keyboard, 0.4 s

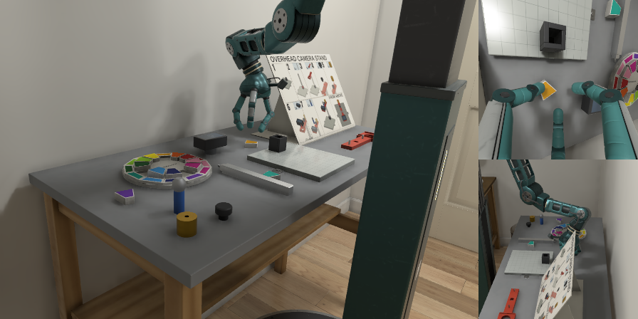R 47 250 1055, -8 91 -40, -91 -23 -35, 52, tips 0 -34 152, 29 17 152, -30 17 153. Base. Camera 317, 2 32 95, 100 -5 0

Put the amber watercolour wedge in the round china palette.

> d9 f7 w1 e2 l1
